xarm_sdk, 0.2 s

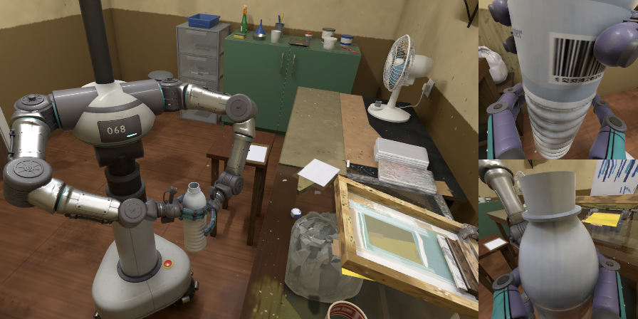R 370 123 106, 9 98 -17, 100 -9 0, 39, tips 0 -26 95, 8 24 96, -8 25 96. L 370 104 43, 42 -88 -21, -90 -43 0, 74, tips 0 43 96, 8 -43 97, -8 -42 97. Camera 905 -120 641, -70 46 -55, 51 86 6
right.set_servo_cartesian([369.7, 123.3, 105.5, -178.8, -80.3, 83.8])
right.set_gripper_position(400)
right.move_thumb(0.0, -26.0, 94.8)
right.move_index(7.6, 23.7, 96.2)
right.move_middle(-7.6, 25.2, 96.4)
left.set_servo_cartesian([370.4, 104.1, 43.1, -179.1, -78.0, -65.6])
left.set_gripper_position(758)
left.move_thumb(0.0, 43.0, 96.4)
left.move_index(7.6, -42.5, 96.6)
left.move_middle(-7.6, -42.4, 96.6)

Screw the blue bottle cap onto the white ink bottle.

right.set_servo_cartesian([369.5, 123.3, 106.4, -178.7, -80.1, 83.6])
right.set_gripper_position(247)
right.move_thumb(0.0, 2.2, 84.6)
right.move_index(7.6, -2.3, 87.6)
right.move_middle(-7.6, -2.0, 87.7)
left.set_servo_cartesian([360.0, 142.2, 53.5, -182.7, -76.3, -60.8])
left.set_gripper_position(850)
left.move_thumb(0.0, 47.7, 96.4)
left.move_index(7.6, -45.6, 96.6)
left.move_middle(-7.6, -45.1, 96.6)
